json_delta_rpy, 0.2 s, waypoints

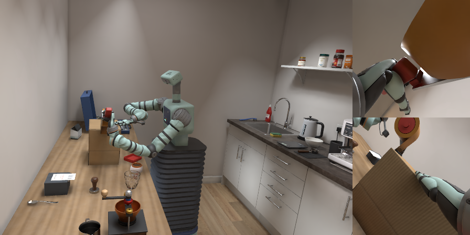R 432 -1 203, 44 13 -89, 86 23 46, 23, tips 41 89 62, 22 121 81, 4 129 85. L 591 315 423, 84 -9 53, 54 11 -84, 13, tips -23 -1 95, 15 -26 66, 4 -27 66. Base. Camera 634 1809 733, -31 -92 -21, -95 30 9

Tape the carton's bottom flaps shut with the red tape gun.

{"right": {"position": {"x": 0.1, "y": -0.6, "z": -8.2}, "rotation": {"roll": -0.8, "pitch": 2.4, "yaw": 0.0}, "grip": 0.10, "thumb": {"thumb_x": -0.6, "thumb_y": 0.2, "thumb_z": 0.2}, "index": {"index_x": 0.0, "index_y": -9.2, "index_z": 9.1}, "middle": {"middle_x": -0.8, "middle_y": -12.2, "middle_z": 11.3}}, "left": {"position": {"x": 1.6, "y": 11.3, "z": -24.5}, "rotation": {"roll": -6.5, "pitch": 0.1, "yaw": 0.0}, "grip": 0.17, "thumb": {"thumb_x": -0.8, "thumb_y": -0.6, "thumb_z": -0.5}, "index": {"index_x": 0.8, "index_y": -1.6, "index_z": -3.5}, "middle": {"middle_x": 0.0, "middle_y": -0.6, "middle_z": -6.9}}}
